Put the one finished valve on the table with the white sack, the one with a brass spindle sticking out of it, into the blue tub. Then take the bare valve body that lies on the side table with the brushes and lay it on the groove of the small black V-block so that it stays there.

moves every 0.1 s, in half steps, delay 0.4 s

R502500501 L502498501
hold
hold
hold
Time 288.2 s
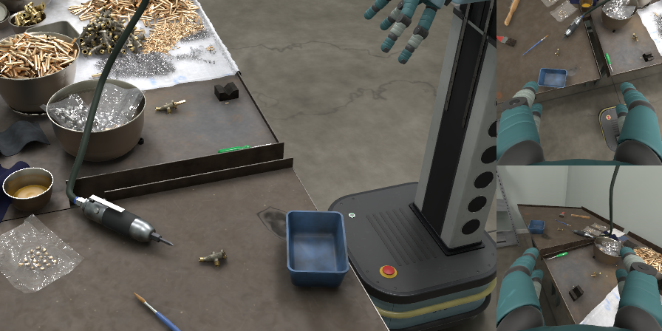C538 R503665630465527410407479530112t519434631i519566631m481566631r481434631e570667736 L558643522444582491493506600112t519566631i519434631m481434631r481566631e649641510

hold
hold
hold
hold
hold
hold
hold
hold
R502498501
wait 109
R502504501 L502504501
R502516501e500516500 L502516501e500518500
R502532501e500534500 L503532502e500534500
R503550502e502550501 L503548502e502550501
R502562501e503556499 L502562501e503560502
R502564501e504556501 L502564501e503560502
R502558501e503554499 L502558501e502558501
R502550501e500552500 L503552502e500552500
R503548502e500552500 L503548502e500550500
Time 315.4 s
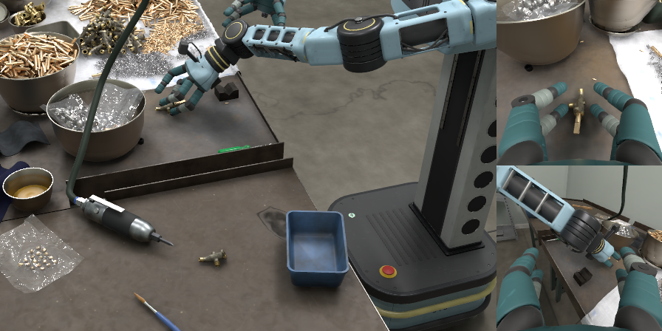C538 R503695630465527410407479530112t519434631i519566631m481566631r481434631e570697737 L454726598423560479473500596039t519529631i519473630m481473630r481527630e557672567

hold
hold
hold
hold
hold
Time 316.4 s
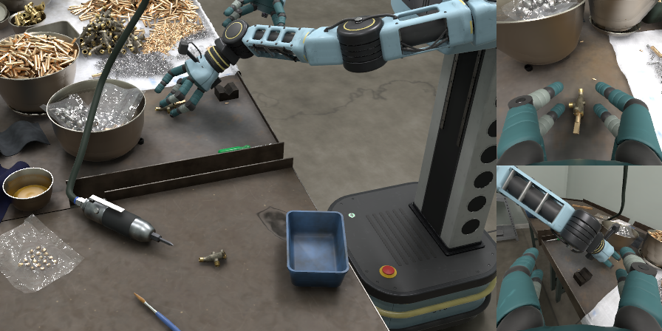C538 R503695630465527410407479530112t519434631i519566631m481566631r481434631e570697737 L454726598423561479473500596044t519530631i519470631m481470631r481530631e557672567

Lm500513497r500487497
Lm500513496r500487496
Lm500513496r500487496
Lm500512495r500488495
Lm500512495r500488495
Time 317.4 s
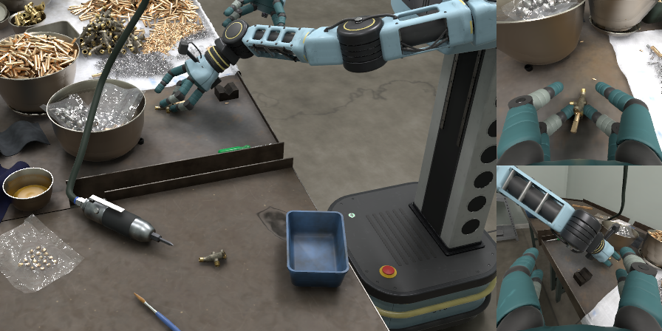C538 R503695630465527410407479530112t519434631i519566631m481566631r481434631e570697737 L454726598423561479473500596044t519530631i519470631m481487628r481513627e557672567

hold
hold
hold
hold
hold
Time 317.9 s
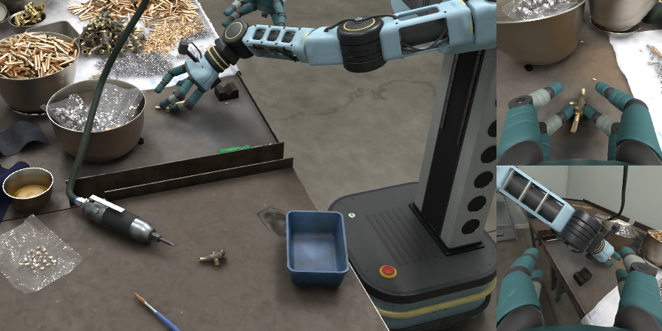C538 R503695630465527410407479530112t519434631i519566631m481566631r481434631e570697737 L454726598423561479473500596044t519530631i519470631m481487628r481513627e557672567

hold
hold
hold
hold
hold
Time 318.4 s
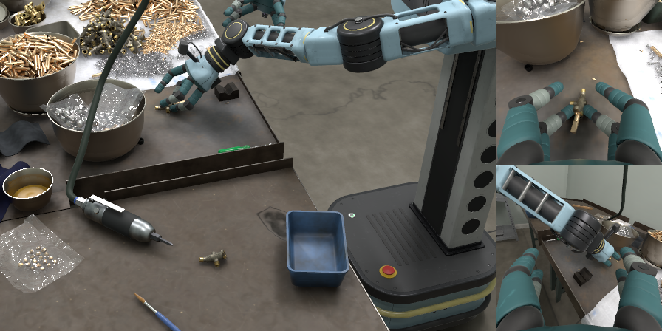C538 R503695630465527410407479530112t519434631i519566631m481566631r481434631e570697737 L454726598423561479473500596044t519530631i519470631m481487628r481513627e557672567

hold
hold
hold
hold
hold
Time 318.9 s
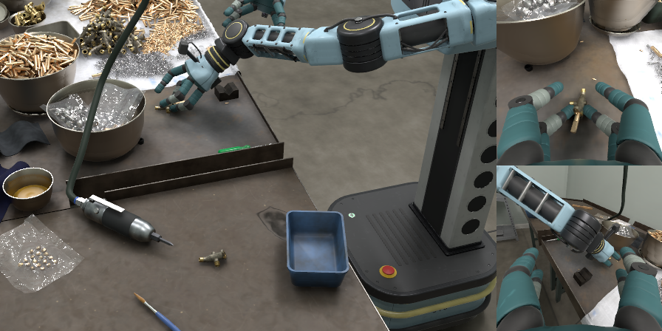C538 R503695630465527410407479530112t519434631i519566631m481566631r481434631e570697737 L454726598423561479473500596044t519530631i519470631m481487628r481513627e557672567

hold
hold
hold
hold
hold
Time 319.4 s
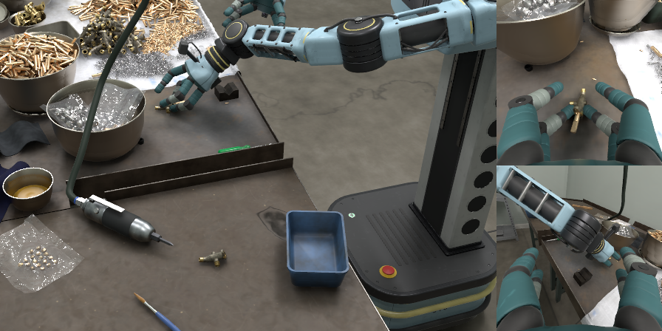C538 R503695630465527410407479530112t519434631i519566631m481566631r481434631e570697737 L454726598423561479473500596044t519530631i519470631m481487628r481513627e557672567

hold
hold
hold
hold
hold
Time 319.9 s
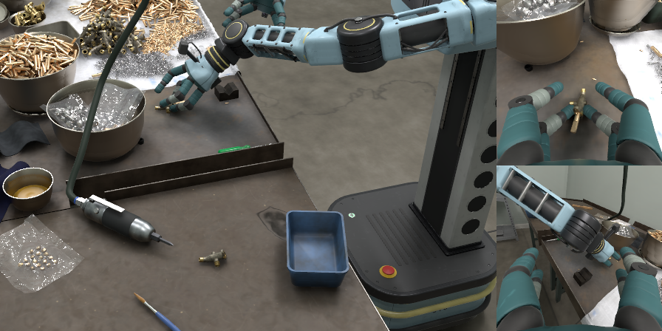C538 R503695630465527410407479530112t519434631i519566631m481566631r481434631e570697737 L454726598423561479473500596044t519530631i519470631m481487628r481513627e557672567

hold
hold
hold
hold
hold
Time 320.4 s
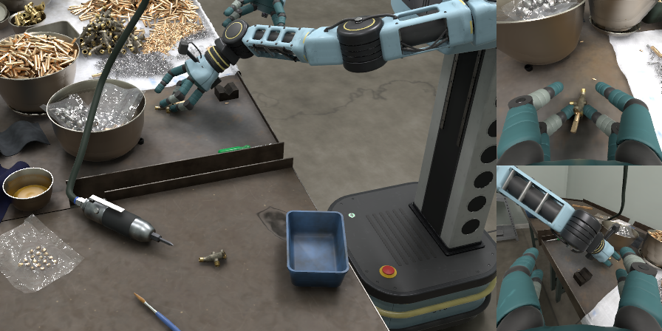C538 R503695630465527410407479530112t519434631i519566631m481566631r481434631e570697737 L454726598423561479473500596044t519530631i519470631m481487628r481513627e557672567

hold
hold
hold
hold
hold
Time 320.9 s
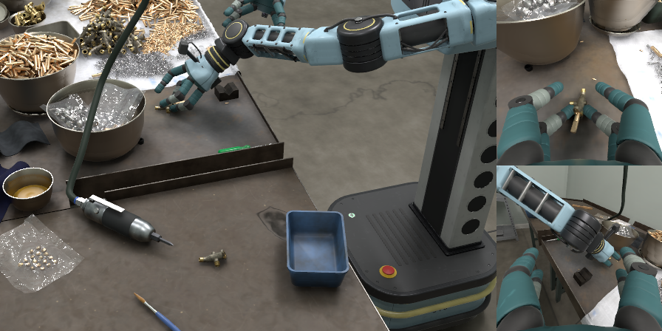C538 R503695630465527410407479530112t519434631i519566631m481566631r481434631e570697737 L454726598423561479473500596044t519530631i519470631m481487628r481513627e557672567

hold
hold
hold
hold
hold
